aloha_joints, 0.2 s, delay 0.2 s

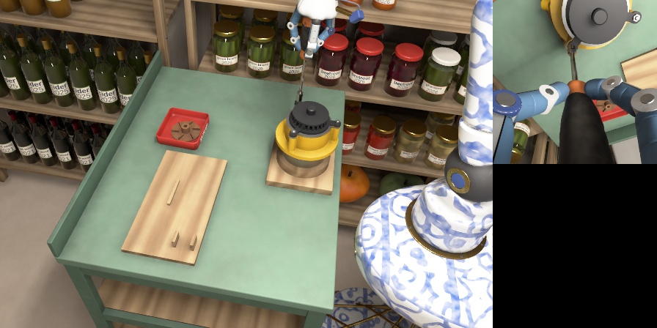R joints 51 14 9 92 1 72 -78, 392 -298 319, 6 1 -100, 82 57 6, 18, tips 0 -14 145, 17 9 145, -16 9 145. Torso joints 586. Base. Camera 386 595 879, 10 -67 -73, -98 -18 3
[0.889, 0.244, 0.155, 1.611, 0.018, 1.252, -1.355, 0.13, 0.000, -0.014, 0.145, 0.017, 0.009, 0.145, -0.016, 0.009, 0.145, 0.586, 0.000, 0.000, 0.000]

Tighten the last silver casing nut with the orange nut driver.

[0.752, 0.213, 0.026, 1.654, 0.000, 1.206, -0.352, 0.02, 0.001, -0.009, 0.143, -0.010, 0.004, 0.130, 0.011, 0.002, 0.130, 0.586, 0.000, 0.000, 0.000]
